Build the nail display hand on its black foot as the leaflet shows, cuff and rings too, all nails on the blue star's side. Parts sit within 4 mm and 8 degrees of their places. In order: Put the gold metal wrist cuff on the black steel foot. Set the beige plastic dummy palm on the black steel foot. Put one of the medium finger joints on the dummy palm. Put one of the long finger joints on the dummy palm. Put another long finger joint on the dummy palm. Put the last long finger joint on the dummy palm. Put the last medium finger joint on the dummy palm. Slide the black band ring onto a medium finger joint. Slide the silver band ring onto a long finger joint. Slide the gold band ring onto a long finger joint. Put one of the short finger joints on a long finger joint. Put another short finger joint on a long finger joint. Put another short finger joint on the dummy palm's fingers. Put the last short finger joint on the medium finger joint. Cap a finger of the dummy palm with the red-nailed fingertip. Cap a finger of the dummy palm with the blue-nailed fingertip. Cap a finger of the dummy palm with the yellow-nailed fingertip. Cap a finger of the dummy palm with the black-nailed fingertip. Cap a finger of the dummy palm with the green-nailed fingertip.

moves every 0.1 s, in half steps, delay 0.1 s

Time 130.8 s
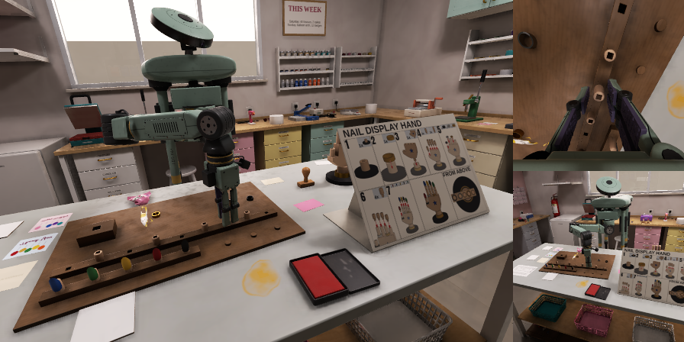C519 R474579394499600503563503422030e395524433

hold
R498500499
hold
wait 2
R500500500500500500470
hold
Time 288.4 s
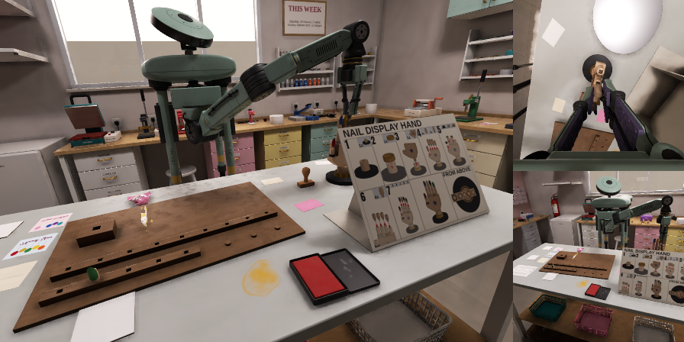C519 R583525478501600500568499427015e500497463

R500518500
hold
R500504500
hold
hold
R500506500
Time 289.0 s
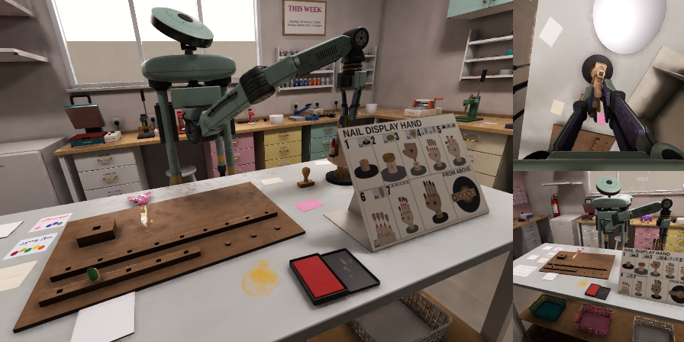C519 R583529478501600500568500427015e500499460

R500512500
R500510500
hold
hold
hold
R500504500500500500515
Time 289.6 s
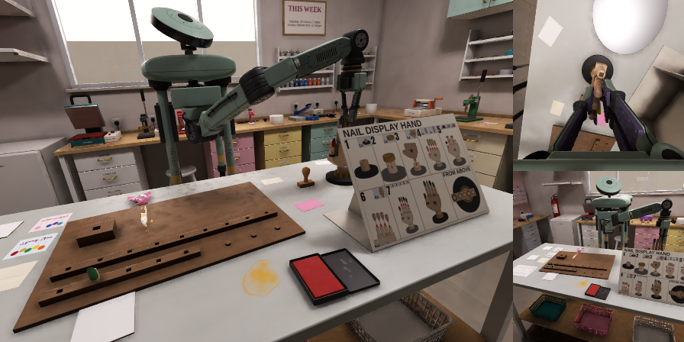C519 R583530478501600500568500426015e500499460

hold
hold
hold
R500498500
hold
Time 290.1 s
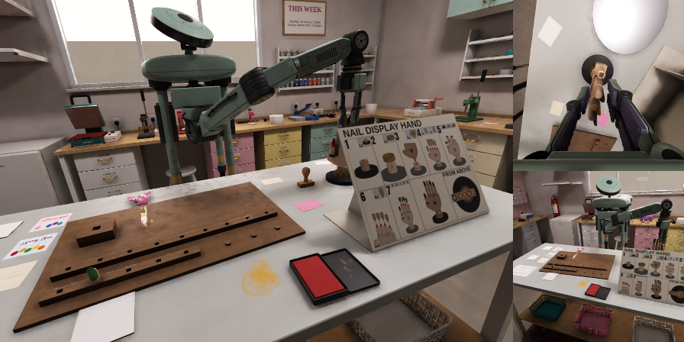C519 R583531478501600500568500426030e500500459

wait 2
R500490500
R500480500
R500466500
R497456498
R484450488
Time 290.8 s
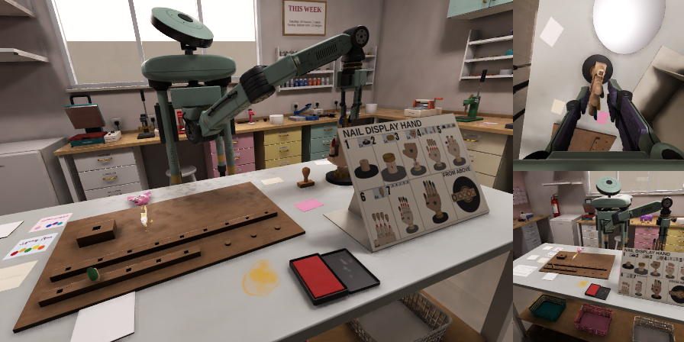C519 R583526478501600500568500427030e500498461

R466452476
R442466454500502500500
R423480440
R412492430
R410498430
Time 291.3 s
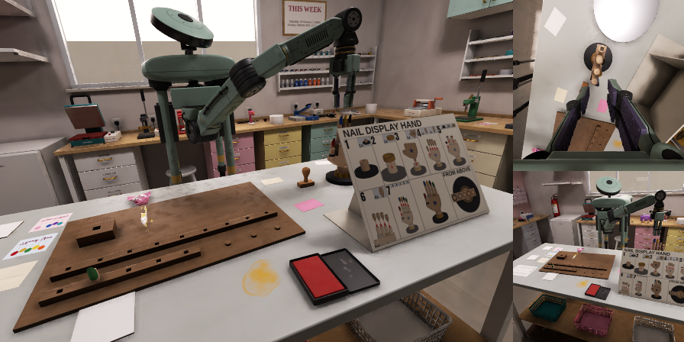C519 R571516469501600500567499426030e490493455

R408500429
R410502430
R408502429502502504500
R408502429
R408502429
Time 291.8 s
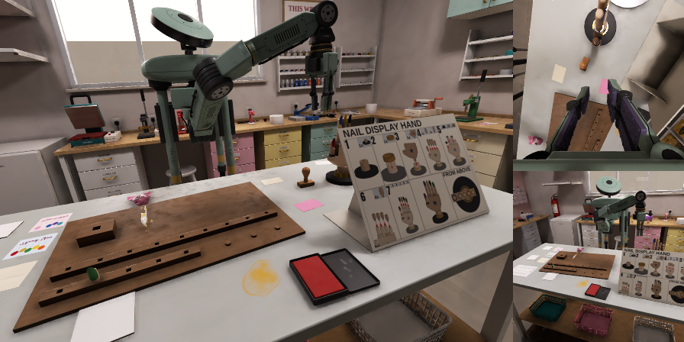C519 R547516451501600500567499426030e466493440

R408502429
R410504430502502501500
R410508430
R410512430
R411514429500502503500e420516492
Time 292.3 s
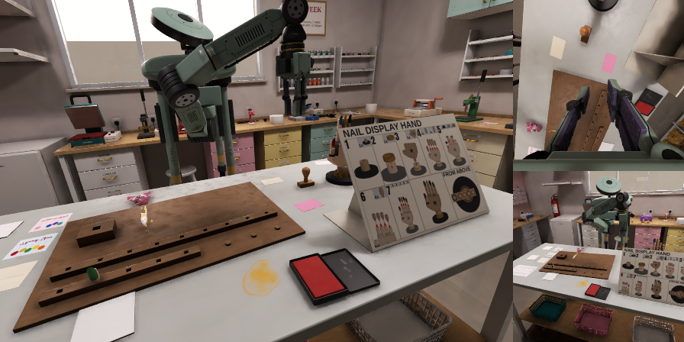C519 R523517432501600501566500425030e442497432

R413514433e424510500
R411516432e424512503
R410520430e425516505
R413522433e431516507
R413526433500502503500e433514511
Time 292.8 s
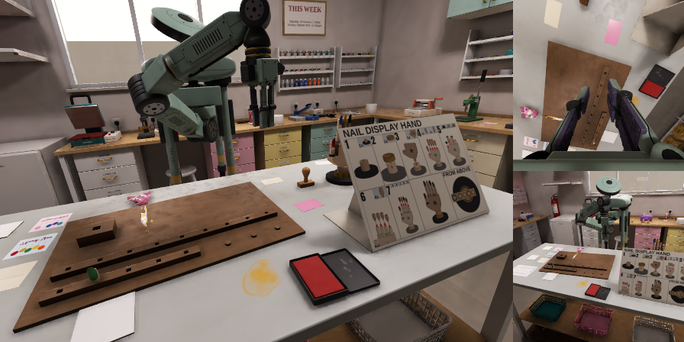C519 R499521414500600502565501424030e421501432

R413526433e436500521
R414528434e442502520
R413530433500502500500e448514514
R416532435e454510516
R414536434e456502520
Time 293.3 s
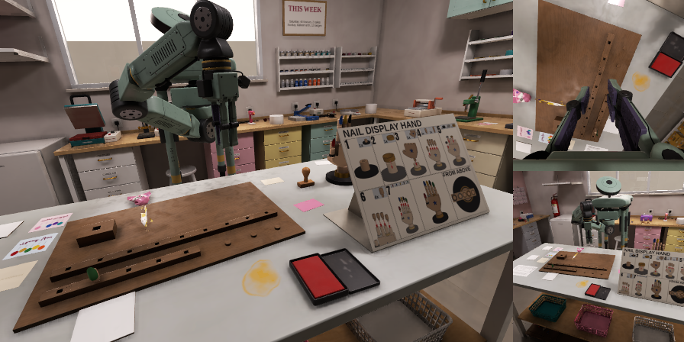C519 R475528396500600502564502424030e404504435

R414536434499502502500e462508515
R414540434
R418542436
R418542436
R416542435499502502500
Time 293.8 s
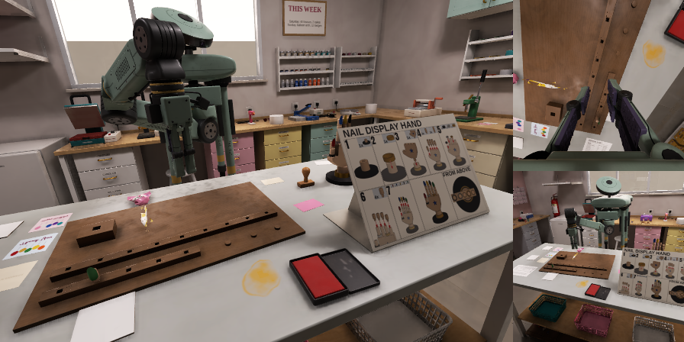C519 R453539378500600503564503423030e395508438

R419540437
R416542435
R419540437
R419542437
R419546437499502502500
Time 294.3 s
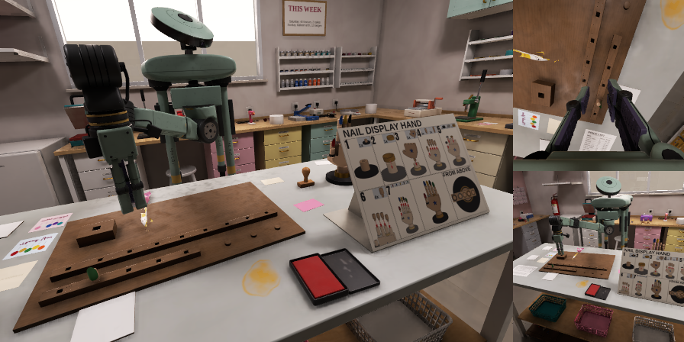C519 R430550361499600503563503422030e393515437

R432552444
R447556454499500502500
R468546472
R487536488499500502500
R500522497
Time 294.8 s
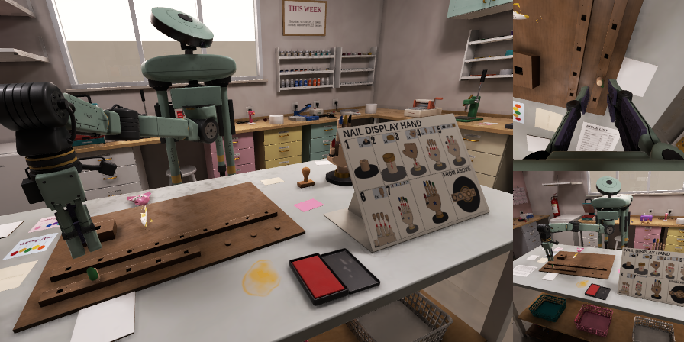C519 R413563348499600504562504422030e397521433

R503514500
R503508500
R500504500
R500502500
hold
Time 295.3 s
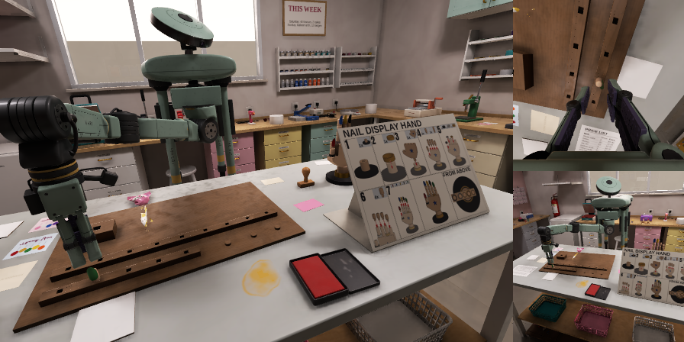C519 R413567348498600503562504422030e396523433

hold
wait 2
R501514498
R501528498
R500544500
R500548500
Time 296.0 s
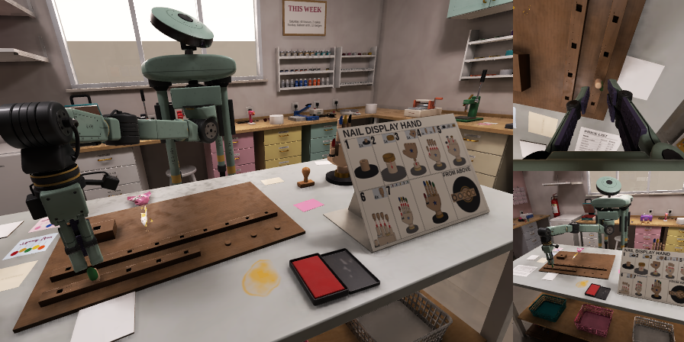C519 R413570348498600503562504422030e396525433

R500540500
R500526500
R500512500
R500504500
hold
